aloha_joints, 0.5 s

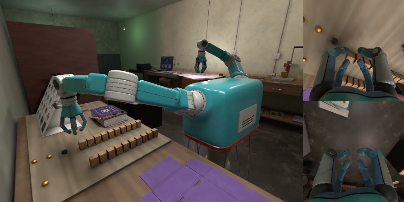R joints 110 76 -61 101 121 -115 86, 388 -292 273, 0 -1 -100, 89 -46 0, 28, tips 0 -21 123, 21 0 123, 0 21 124, -21 0 123. L joints 66 117 -73 80 -66 86 -31, 308 695 94, 1 -1 -100, 98 -18 1, 31, tips 0 22 123, 22 0 123, 0 -22 123, -22 0 123. Torso joints 327. Base. Camera -369 755 410, 78 -56 -30, -59 -81 -1
[1.157, 2.041, -1.269, 1.391, -1.160, 1.502, -0.540, 0.25, 0.000, 0.022, 0.123, 0.022, 0.000, 0.123, 0.000, -0.022, 0.123, -0.022, 0.000, 0.123, 1.920, 1.332, -1.062, 1.764, 2.116, -2.013, 1.501, 0.22, 0.000, -0.021, 0.123, 0.021, 0.000, 0.123, 0.000, 0.021, 0.124, -0.021, 0.000, 0.123, 0.327, 0.000, 0.000, 0.000]

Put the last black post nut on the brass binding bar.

[1.070, 2.002, -1.322, 1.166, -1.097, 1.459, -0.122, 0.25, 0.000, 0.022, 0.123, 0.022, 0.000, 0.123, 0.000, -0.022, 0.123, -0.021, 0.000, 0.123, 1.921, 1.332, -1.062, 1.763, 2.116, -2.014, 1.501, 0.22, 0.000, -0.020, 0.123, 0.021, 0.000, 0.123, 0.000, 0.020, 0.124, -0.021, 0.000, 0.123, 0.327, 0.000, 0.000, 0.000]
